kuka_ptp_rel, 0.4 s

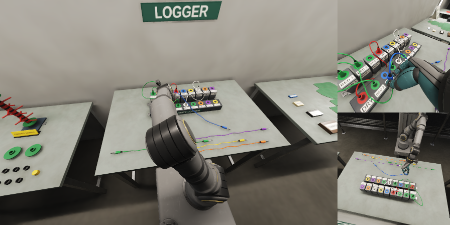R joints -77 29 -72 111 8 30 98, 538 74 1037, 47 36 -81, 27 -93 -26, 2, tips 13 30 105, 13 51 106, 5 38 54. Torso joints 578. Base. Camera 15 147 1545, 63 -10 -77, -16 -99 0

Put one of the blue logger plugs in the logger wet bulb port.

PTP_REL {A1 12.85, A2 -0.44, A3 10.83, A4 4.62, A5 -2.83, A6 -24.15, A7 -8.90}
GRIP(0.0)
SET_thumb({thumb_x 0.1, thumb_y 4.6, thumb_z -1.5})
SET_index({index_x 1.5, index_y -5.1, index_z -1.6})
SET_middle({middle_x 0.0, middle_y 0.0, middle_z -1.1})
